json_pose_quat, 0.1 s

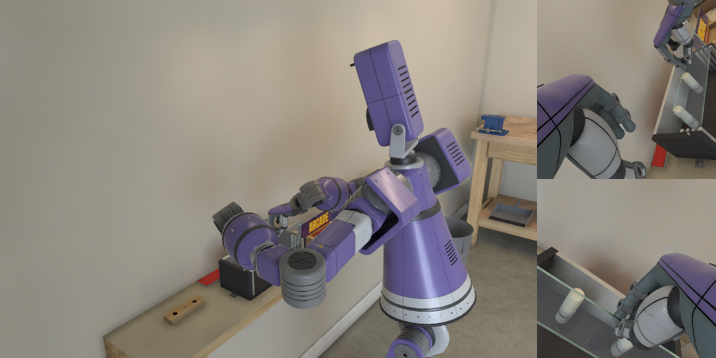R 428 52 177, 16 2 -99, 99 2 16, 0, tips 16 42 123, 24 53 125, 6 53 125, -10 43 55. L 388 313 274, 36 -11 -93, -56 77 -31, 36, tips 16 -22 124, 23 -72 125, 6 -73 126, -10 -40 66. Base. Camera -498 1185 941, 60 -71 -36, -77 -64 -3
{"right": {"position": [0.428, 0.052, 0.177], "rotation": [0.049, 0.698, 0.712, 0.064], "gripper": 0.000, "thumb": [0.016, 0.042, 0.123], "index": [0.024, 0.053, 0.125], "middle": [0.006, 0.053, 0.125], "ring": [-0.010, 0.043, 0.055]}, "left": {"position": [0.388, 0.313, 0.274], "rotation": [0.153, -0.321, 0.927, -0.115], "gripper": 0.036, "thumb": [0.016, -0.022, 0.124], "index": [0.023, -0.072, 0.125], "middle": [0.006, -0.073, 0.126], "ring": [-0.010, -0.040, 0.066]}, "base": [0.000, 0.000, 0.000]}

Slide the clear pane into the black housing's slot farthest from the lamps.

{"right": {"position": [0.428, 0.052, 0.151], "rotation": [0.049, 0.698, 0.712, 0.063], "gripper": 0.001, "thumb": [0.020, 0.076, 0.103], "index": [0.019, 0.034, 0.115], "middle": [0.004, 0.035, 0.113]}, "left": {"position": [0.388, 0.313, 0.273], "thumb": [0.015, -0.022, 0.124], "ring": [-0.010, -0.040, 0.065]}}
